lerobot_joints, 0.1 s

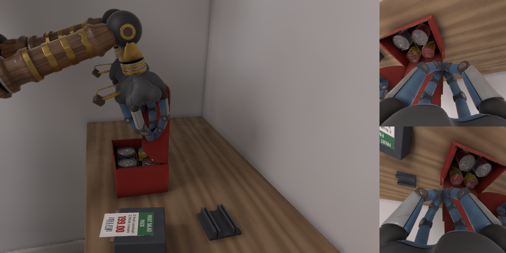R joints 1 13 -5 99 5 -97 -57, 692 -193 211, 24 8 -97, 45 88 18, 5, tips 0 -12 179, 12 0 178, 0 12 178, -11 -1 178. L joints -19 17 0 93 0 -95 -44, 695 29 211, 24 -8 -97, -43 89 -18, 4, tips 0 13 179, 11 0 179, 1 -11 179, -12 1 178. Torso joints 639. Base. Camera 545 -928 532, 31 88 -37, 95 -31 6
{"right_j1.pos": 1.2, "right_j2.pos": 13.0, "right_j3.pos": -4.8, "right_j4.pos": 99.0, "right_j5.pos": 4.6, "right_j6.pos": -97.3, "right_j7.pos": -57.3, "right_grip.pos": 2, "right_thumb_x.pos": 0.0, "right_thumb_y.pos": -12.3, "right_thumb_z.pos": 178.6, "right_index_x.pos": 12.0, "right_index_y.pos": -0.1, "right_index_z.pos": 178.0, "right_middle_x.pos": 0.5, "right_middle_y.pos": 12.0, "right_middle_z.pos": 177.7, "right_ring_x.pos": -11.3, "right_ring_y.pos": -1.1, "right_ring_z.pos": 178.0, "left_j1.pos": -19.0, "left_j2.pos": 17.2, "left_j3.pos": -0.4, "left_j4.pos": 93.1, "left_j5.pos": -0.5, "left_j6.pos": -95.3, "left_j7.pos": -44.0, "left_grip.pos": 2, "left_thumb_x.pos": 0.0, "left_thumb_y.pos": 12.6, "left_thumb_z.pos": 178.9, "left_index_x.pos": 11.3, "left_index_y.pos": 0.0, "left_index_z.pos": 179.1, "left_middle_x.pos": 0.6, "left_middle_y.pos": -11.4, "left_middle_z.pos": 178.5, "left_ring_x.pos": -11.5, "left_ring_y.pos": 0.8, "left_ring_z.pos": 178.4, "t1.pos": 639.5, "forward.pos": 0.0, "left.pos": 0.0, "turn_left.pos": 0.0}

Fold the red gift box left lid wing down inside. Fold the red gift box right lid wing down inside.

{"right_j1.pos": -0.9, "right_j2.pos": 12.1, "right_j3.pos": -4.9, "right_j4.pos": 100.2, "right_j5.pos": 1.6, "right_j6.pos": -96.5, "right_j7.pos": -46.8, "right_grip.pos": 0, "right_thumb_x.pos": 0.0, "right_thumb_y.pos": -0.4, "right_thumb_z.pos": 171.9, "right_index_x.pos": -3.0, "right_index_y.pos": -4.1, "right_index_z.pos": 168.9, "right_middle_x.pos": -3.8, "right_middle_y.pos": -1.4, "right_middle_z.pos": 169.7, "right_ring_x.pos": 3.9, "right_ring_y.pos": 0.3, "right_ring_z.pos": 168.8, "left_j1.pos": -21.3, "left_j2.pos": 16.9, "left_j3.pos": -0.4, "left_j4.pos": 93.3, "left_j5.pos": -3.6, "left_j6.pos": -94.7, "left_j7.pos": -33.8, "left_grip.pos": 0, "left_thumb_x.pos": 1.0, "left_thumb_y.pos": 0.7, "left_thumb_z.pos": 170.9, "left_index_x.pos": -7.7, "left_index_y.pos": 3.6, "left_index_z.pos": 167.1, "left_middle_x.pos": -2.4, "left_middle_y.pos": 3.6, "left_middle_z.pos": 169.5, "left_ring_x.pos": 4.1, "left_ring_y.pos": -2.7, "left_ring_z.pos": 168.8, "t1.pos": 639.5, "forward.pos": 0.2, "left.pos": 0.0, "turn_left.pos": 0.0}
